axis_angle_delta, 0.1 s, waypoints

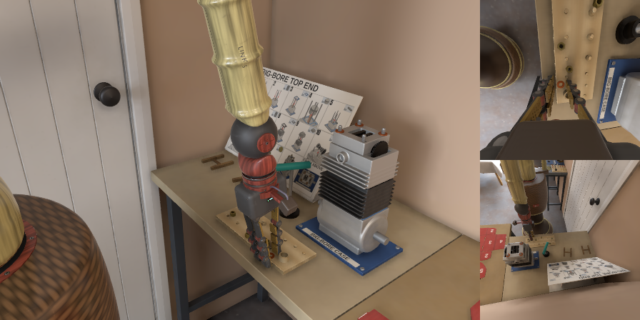R 508 -152 27, 16 -5 -99, 95 -26 17, 26. Base. Camera -58 -507 562, 71 54 -44, 61 -79 0

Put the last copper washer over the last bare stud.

position: -0.4 0.1 -0.1; rotation: 0.41 0.85 -0.32 0.2; gripper: 2.6
base: 0.0 0.0 0.0
